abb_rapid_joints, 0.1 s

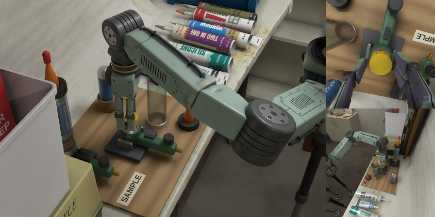R joints -52 107 77 101 -110 -99 -38, 704 -18 112, 0 0 -100, 26 97 0, 54. Torso joints 618. Base. Camera 700 813 877, -7 -74 -67, -100 9 0
MoveAbsJ [-51.5,107.4,77.0,101.2,-109.9,-98.7,-38.0], vmax, fine, tool0;
g_MoveTo 53.5;
Set_torso [618.0];
Set_base [0.0,0.0,0.0];

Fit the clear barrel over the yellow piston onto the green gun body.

MoveAbsJ [-51.1,111.1,74.5,99.1,-113.8,-100.9,-46.5], vmax, fine, tool0;
Set_base [0.1,-0.1,0.0];
